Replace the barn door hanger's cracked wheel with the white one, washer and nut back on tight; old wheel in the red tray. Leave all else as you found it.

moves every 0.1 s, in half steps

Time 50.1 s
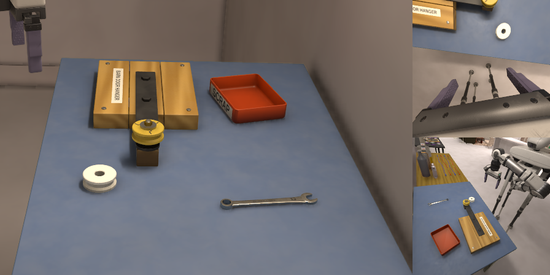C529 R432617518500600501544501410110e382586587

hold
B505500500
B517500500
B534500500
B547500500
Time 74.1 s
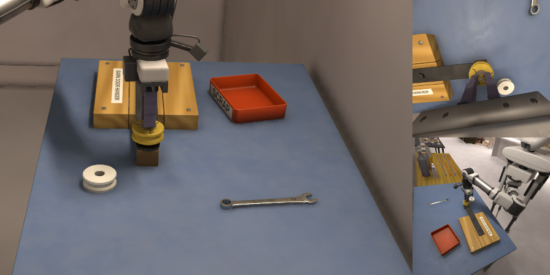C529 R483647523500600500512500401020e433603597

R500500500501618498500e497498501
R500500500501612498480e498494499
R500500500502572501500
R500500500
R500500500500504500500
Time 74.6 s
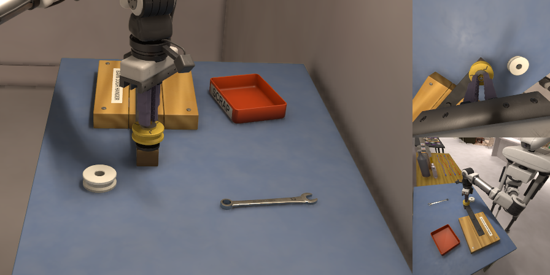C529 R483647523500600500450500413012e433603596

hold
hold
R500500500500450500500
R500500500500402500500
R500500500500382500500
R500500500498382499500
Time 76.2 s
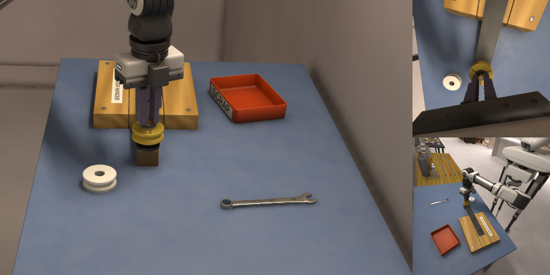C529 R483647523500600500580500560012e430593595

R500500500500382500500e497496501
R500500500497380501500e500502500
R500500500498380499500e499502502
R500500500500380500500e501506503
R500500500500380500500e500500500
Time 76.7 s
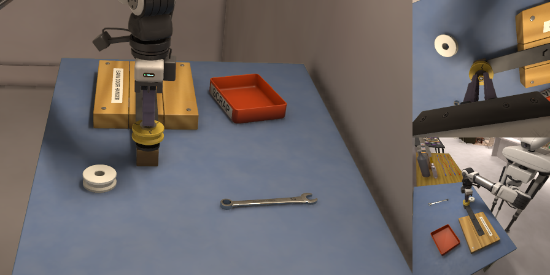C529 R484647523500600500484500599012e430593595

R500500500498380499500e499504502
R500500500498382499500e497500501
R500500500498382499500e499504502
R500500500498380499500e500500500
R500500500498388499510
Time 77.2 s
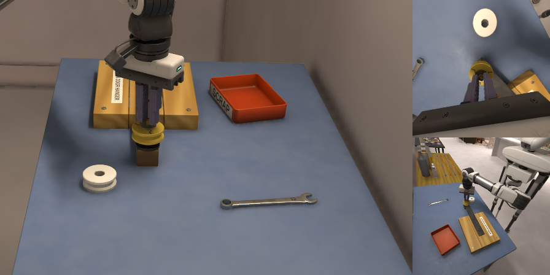C529 R483647523500600500405500531012e430593595

R500500500500430500508
R500500500500474500500
hold
hold
R500500500500500500500
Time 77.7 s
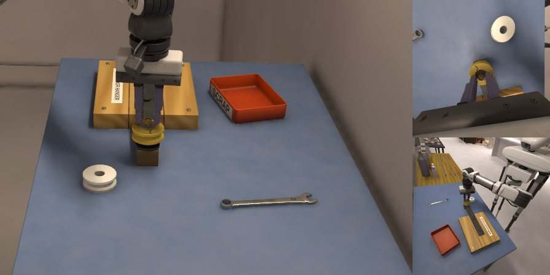C529 R483647523500600500400500500020e429590595

R500500500500508500500
R500500500500548500500
R500500500500592500500e514542507
R500500500500614500500
R500500500500618500500
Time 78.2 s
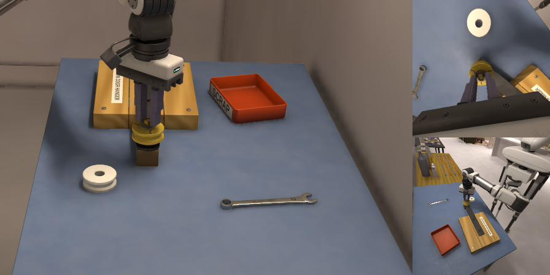C529 R483647523500600500421500562020e431597596

R500500500500620500500
R500502500500620500500
R500502500500620500500e504510499
R500500500501618498500
R500498500501618498500e499502502
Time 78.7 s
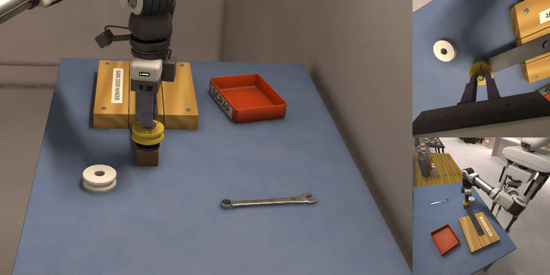C529 R483647523500600500518500598020e433603597

R500500500500620500500e500498500
R500500500502620501500
R500500500500620500500e498494499
R500502500500618500500
R499500502501618498500e498496499
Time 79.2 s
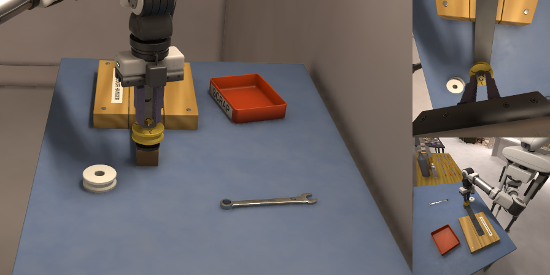C529 R483647523500600500596500529020e433603597

R501500498500620500500e500498500
R500500500500620500500e500500500
R500500500500620500500e498494499
R500500500500618500500
R500500500501618498500e500500500
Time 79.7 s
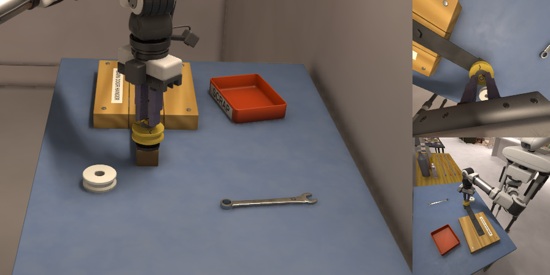C529 R483647523500600500577500437020e433603597

R500502500501620498500e500502500
R500500500502620501500e500496500
R500500500502620501500e501496498
R500500500500618500500
R500500500500610500480
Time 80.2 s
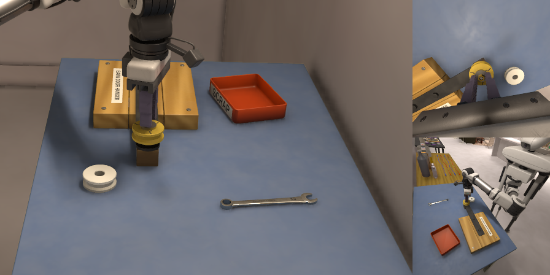C529 R483647523500600500470500405020e433604597

R500500500500572500500
hold
hold
hold
hold
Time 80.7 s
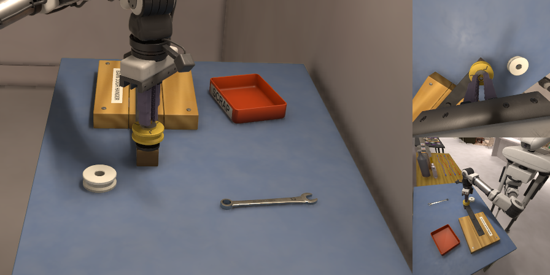C529 R483647523500600500450500413012e434607597

R500500500500492500500
R500500500500454500500
R500500500500412500500
R500500500500390500500e485458499
R500500500500386500500
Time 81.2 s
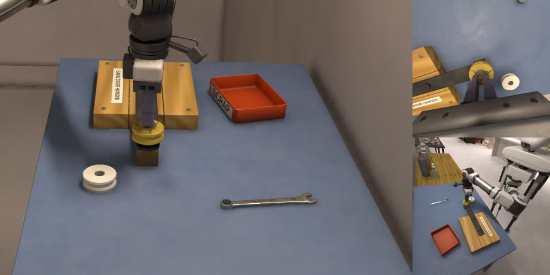C529 R483647523500600500512500401012e433602597

R500500500500386500500
R500500500500386500500
R500498500500386500500
R500500500498386499500e492484497
R500498500498384499500e496492499
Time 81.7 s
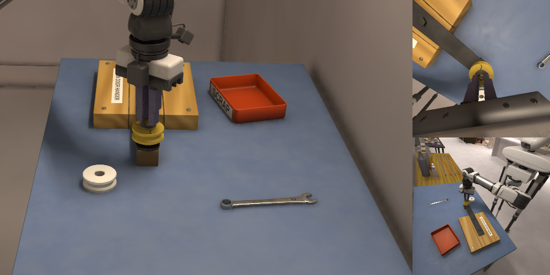C529 R483647523500600500592500460012e429592595

R500498500498384499500e502508501
R500498500500386500500
R500498500498386499500e500500500
R500498500498386499500e499500502
R500498500498386499500e502506501
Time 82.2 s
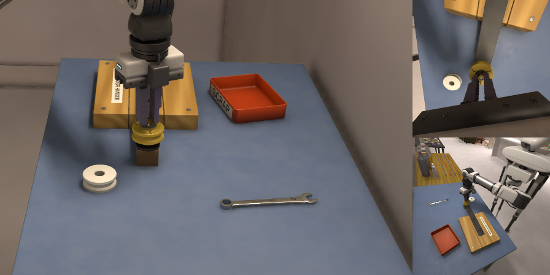C529 R483647523500600500580500560012e429592595

R500498500500386500500e500502500
R500498500499386502500e502504501
R500498500498384499500e499500502
R500498500498384499500e496492501
R500498500498386499500e500502500
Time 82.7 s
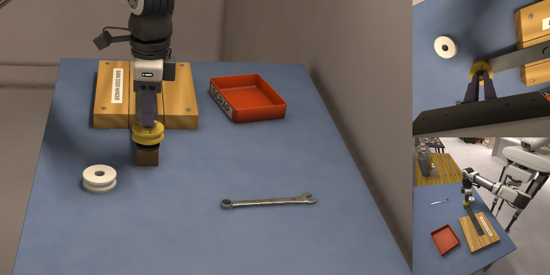C529 R483647523500600500488500599012e429592595

R500498500498386499500e498500499
R500498500498386499500e502506501
R500498500498386499500e499502502
R500498500498386499500e499504504
R500496500498392499500
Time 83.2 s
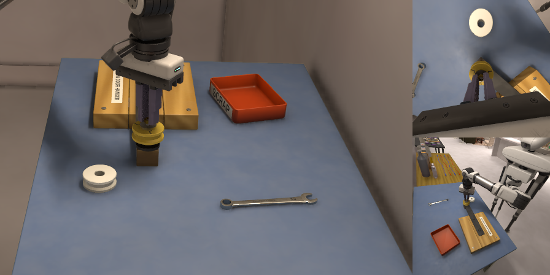C529 R483647523500600500408500540012e430593595

R500494500498430499500e494488498
R500492500
R500496500
hold
hold
R500490500
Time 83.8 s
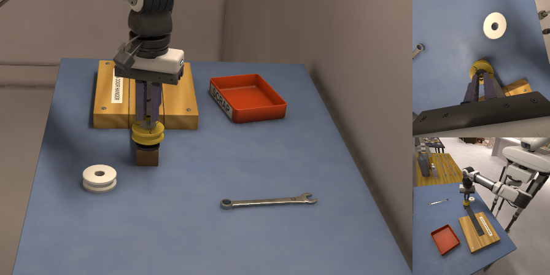C529 R483646523500600500402500520012e429591595

R501478498
R508474490
R519478477
R536492458e549506464
R550506444e571530456
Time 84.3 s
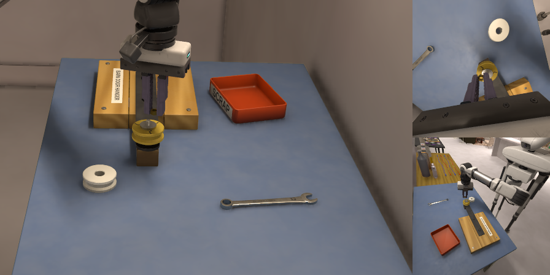C529 R488641519500600500402500520012e434589591

R557522436e577536447
R555536437
R541558451
R525576471
R513584488
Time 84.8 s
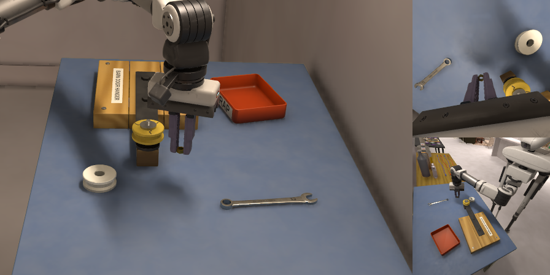C529 R499651505500600500402500520012e449598579

R505578498500500500500
R500558500
R500538500
R500524500
R499516502
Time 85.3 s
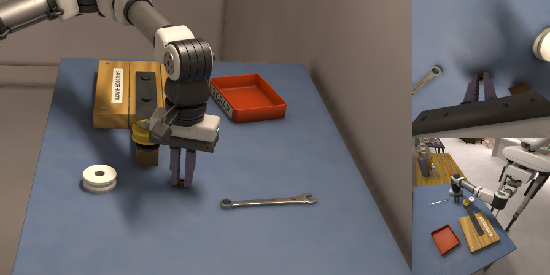C529 R500667504500600500402500521012e451604580

R499508502
hold
R500504500
hold
R500504500500500500510
R500504500500500500509
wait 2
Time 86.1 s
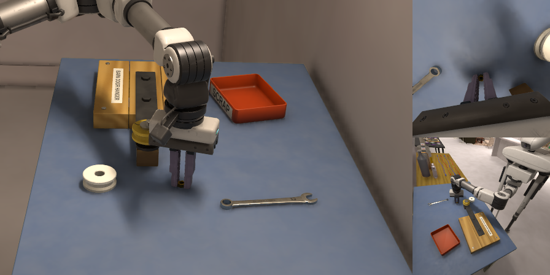C529 R500668505500600500402500521018e451604580

hold
hold
R500500500
R500488500
R500470500500498500521
R500440500
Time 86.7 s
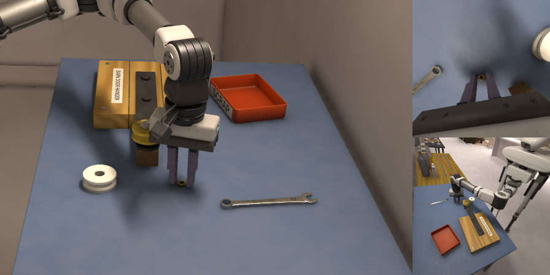C529 R500665505500600500402500520021e450603580

R497416501500500500500e490466498
R490404509e483464505
R479408522
R460432545
R443460564
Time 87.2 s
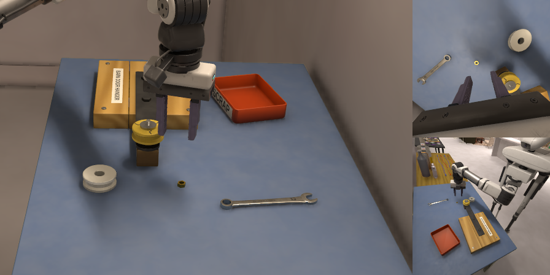C529 R496643509500600500402500520042e444593583

R438482573
R445496565
R463510544
R482518521
R494514506
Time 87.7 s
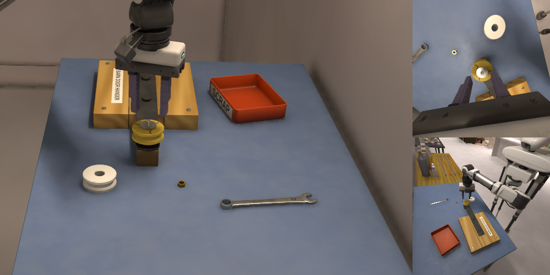C529 R484643523500600500402500520042e430593595

hold
hold
hold
hold
R500506500
R499514502
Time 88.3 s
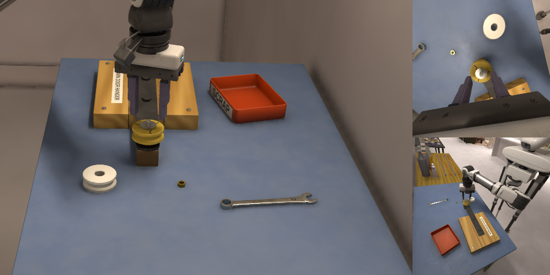C529 R483644523500600500402500520042e430594595

R499520502e502516505
R501522503
R502522501
R500516500
R500510500
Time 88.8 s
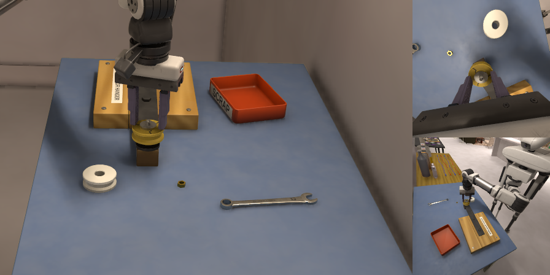C529 R483649524500600500402500520042e431597596

hold
hold
R500500500500500500460
R500500500500500500460
R500500500500500500460
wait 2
R500498500500500500471
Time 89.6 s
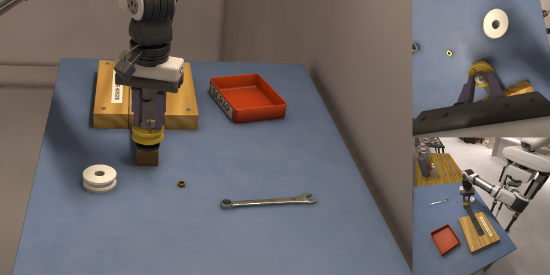C529 R484649524500600500402500520028e431597596

hold
R500500500
hold
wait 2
R500492500
R500482500
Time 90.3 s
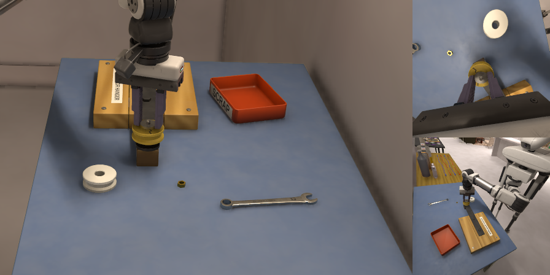C529 R484648524500600500402500520028e431597596

R500474500
R501470498
R508468496
R520470497
R543484492
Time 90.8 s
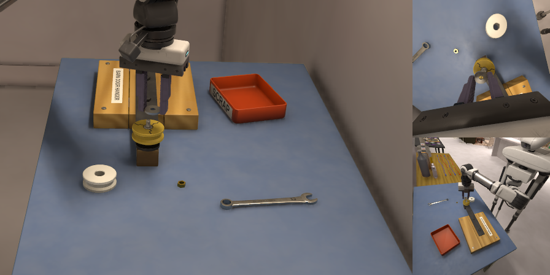C529 R487641523500600500402500520028e431593594

R567502486
R585520482
R590532481
R571554485e545534469
R546576491e533546484
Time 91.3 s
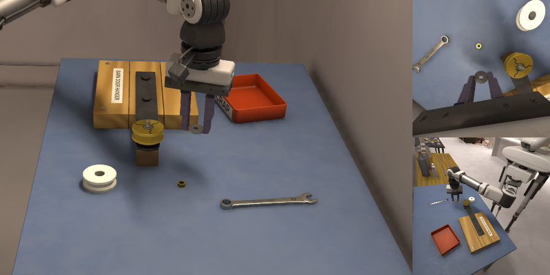C529 R506650519499600500402499520028e444597584

R523586495
R509582499
R502564501
R499544502
R499528502
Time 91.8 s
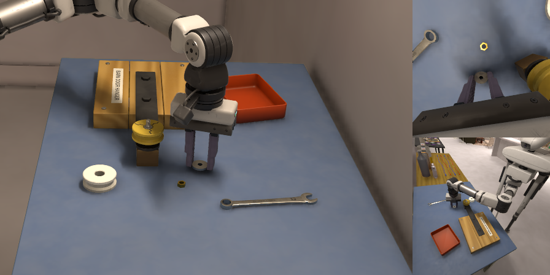C529 R508667519500600500402500520028e447606585

R500518500
R500508500
hold
R500504500
hold
R500504500500500500510
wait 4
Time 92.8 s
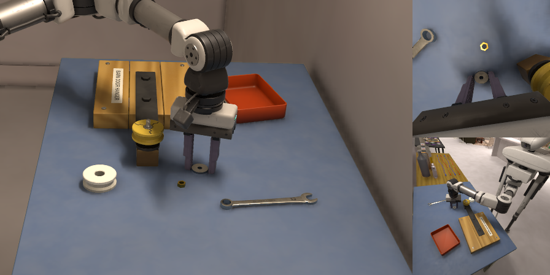C529 R508668519500600500402500520038e447607585

hold
R498502499
R498494499
R498480499500500500534
R498452499
R498430499
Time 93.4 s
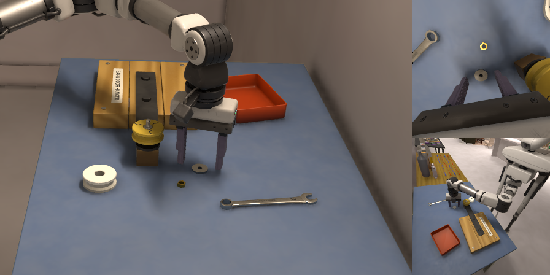C529 R508663519500600500402500520067e447605585

R493414502
R486412503
R463426508
R438446512e462478529
R420468516
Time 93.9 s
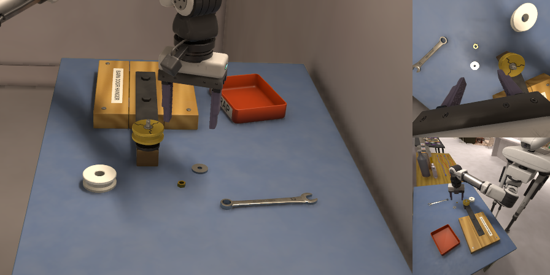C529 R500643520500600500402500520072e441595587

R415486518
R426502516
R445514512
R468530506
R489540502
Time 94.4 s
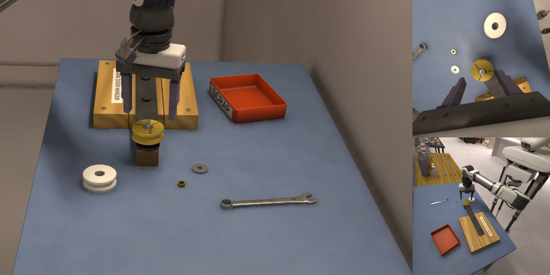C529 R484644523500600500402500520072e430594595

R497542501
R500538500
R500532500
R500526500
R500516500
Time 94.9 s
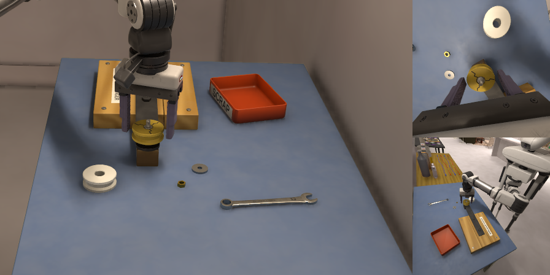C529 R483654524500600500402500520072e431598597

hold
hold
R500498500500500500460
R500498500500500500460
R500500500500500500460
hold
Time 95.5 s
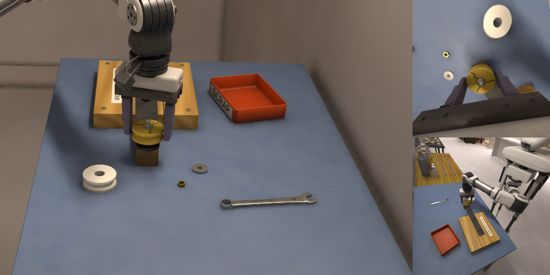C529 R483654524500600500402500520057e431599597

R500500500500500500460
R500500500500500500490
R500500500500500500490
R500500500500500500490
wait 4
R500488500
R500474500
R500458500
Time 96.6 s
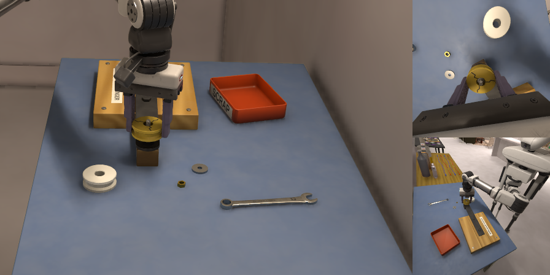C529 R483652524500600500402500520055e431597596

R502450501e497486497
R506450506
R513458517
R530474541
R546492561
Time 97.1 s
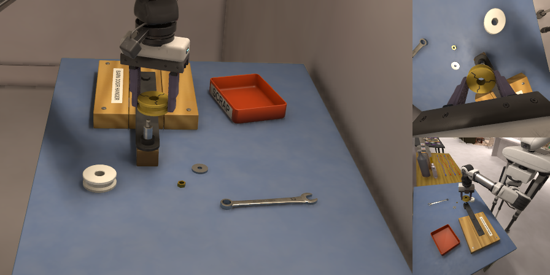C529 R487641528500600500402500520055e429594596

R559504579
R566508588
R567506590
R569506591
R569506591
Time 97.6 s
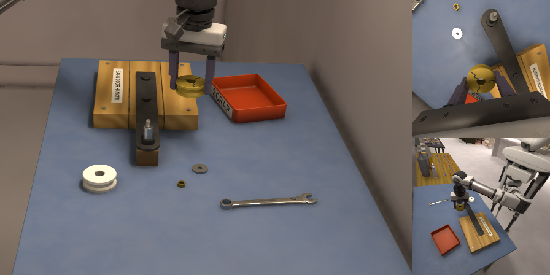C529 R504642550499600500402499520055e429598598

R570506589
R568506588
R568506588
R567510590
R567516586
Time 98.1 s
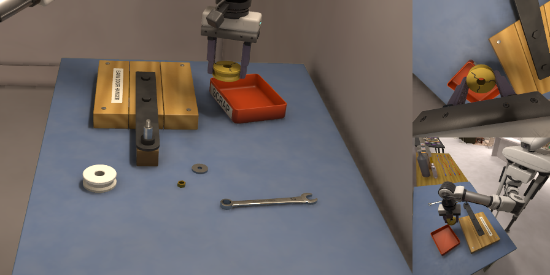C529 R520644572499600500402499520055e435601594

R558534574
R547548559
R531546537
R517534519
R509516505
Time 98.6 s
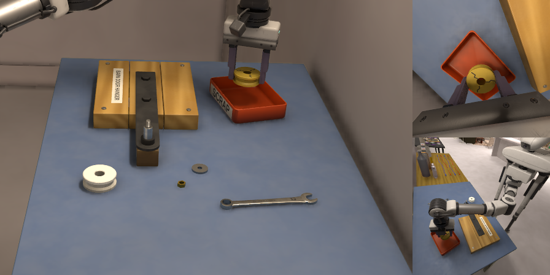C529 R532654588499600500402499520055e443607589

hold
hold
hold
R498508499
R500520500
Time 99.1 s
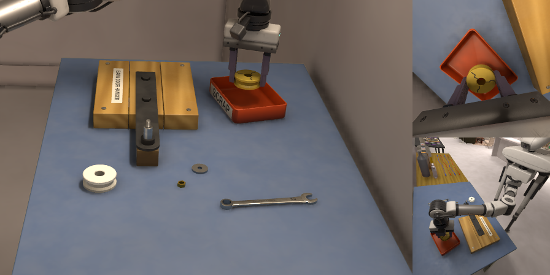C529 R532656588500600500402500520055e443607589

R500536500
R500544500
R500538500
R500528500
R500518500
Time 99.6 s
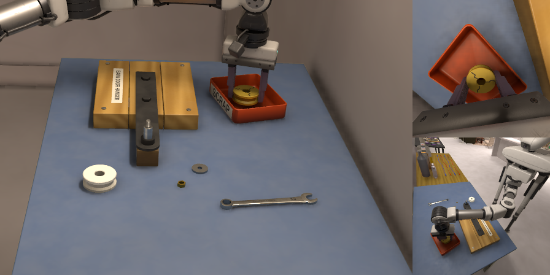C529 R532665588500600500402500520055e442612591

R500514500
R500508500
hold
hold
R500500500500500500510
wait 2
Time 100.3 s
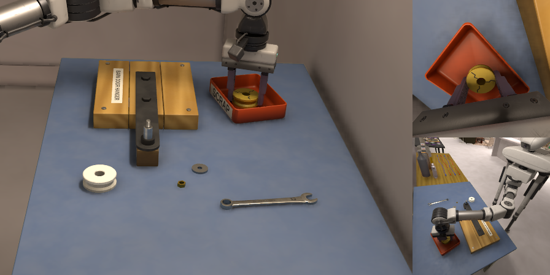C529 R532666588500600500402500520057e442613591

hold
hold
hold
R500494500
R500482500
R500458500
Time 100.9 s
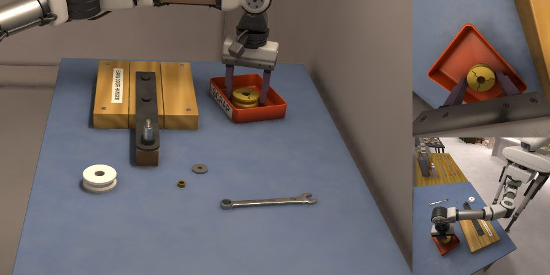C529 R532664588500600500402500520065e442612591

R500432500
R499412497
R498404495
R488416485500500500511
R474440467e481476510
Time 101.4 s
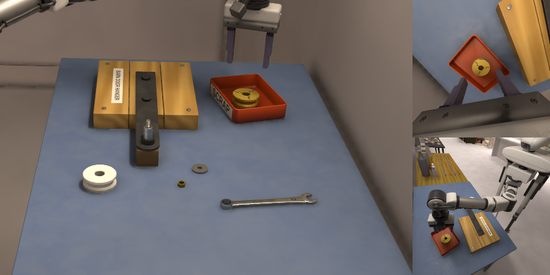C529 R531642585500600500402500520065e443601588

R456468446500502500500
R441488428
R434498419
R431500414
R431500414497502501500
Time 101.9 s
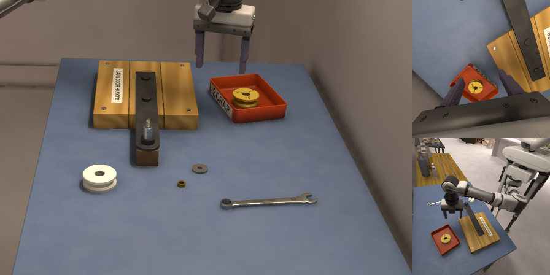C529 R514639565501600501402500521076e432599596

R429502413
R429502413499502502500
R430502411
R430500411499502502500
R430500411e496494501
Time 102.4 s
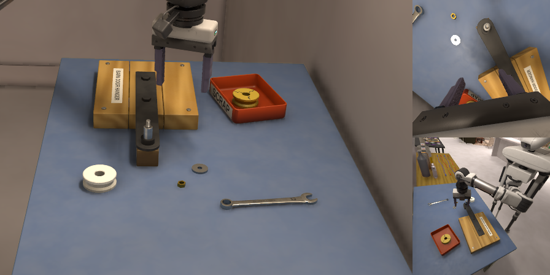C529 R496639543500600501403500523076e427595598

R432502412498502499500
R432502412
R430500411499502502500
R430500411
R430502411497502501500e521484478
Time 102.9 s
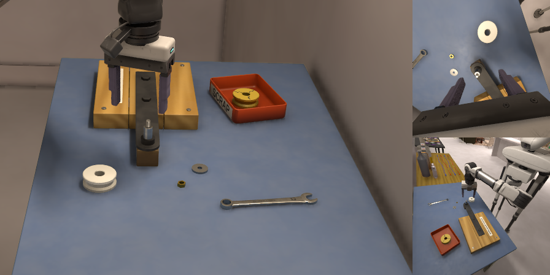C529 R478639520500600501403500524076e429591595

R430502411497502501500e527486472
R437516420
R449536435
R467560456
R485576477
